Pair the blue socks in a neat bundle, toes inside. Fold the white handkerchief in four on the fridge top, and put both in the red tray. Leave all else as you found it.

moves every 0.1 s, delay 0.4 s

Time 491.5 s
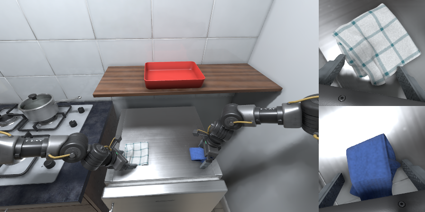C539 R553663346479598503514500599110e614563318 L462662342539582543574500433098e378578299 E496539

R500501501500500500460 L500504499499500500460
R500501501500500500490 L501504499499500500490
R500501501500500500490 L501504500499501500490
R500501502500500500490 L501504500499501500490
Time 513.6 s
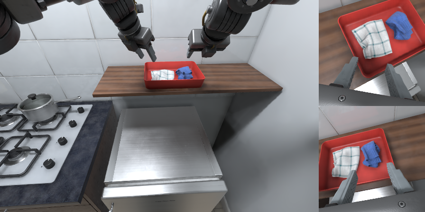C539 R535545381495567574600500507056e593494304 L489550386531583546583500444052e430504306 E496539

hold
hold
hold
hold
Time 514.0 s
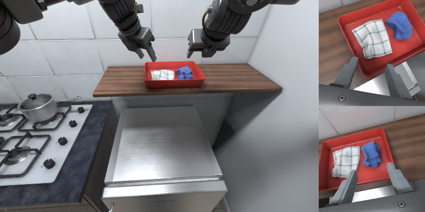C539 R535545381495567574600500507056e593494304 L489550386531583546583500444052e430504306 E496539

hold
hold
hold
hold
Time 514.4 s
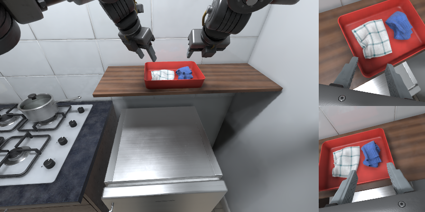C539 R535545381495567574600500507056e593494304 L489549386531583546583500444052e430504306 E496539

hold
hold
hold
hold
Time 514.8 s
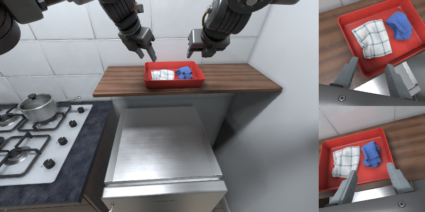C539 R535545381495567574600500507056e593494304 L489549386531583546583500444052e430504306 E496539

done
